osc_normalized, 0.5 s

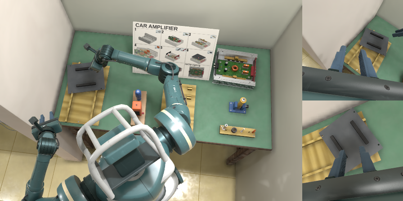R 631 -148 151, 41 31 -86, 61 -80 0, 30. L 462 163 293, 78 -22 -58, -27 -96 1, 30. Base. Camera -143 22 1539, 29 -20 -93, -60 -80 -2

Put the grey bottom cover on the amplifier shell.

[0.017, 0.461, -0.426, -0.024, 0.030, 0.498, 0.45, 0.000, 0.000, 0.000, 0.000, 0.000, 0.000, 0.46, 0.000, 0.000, 0.000]
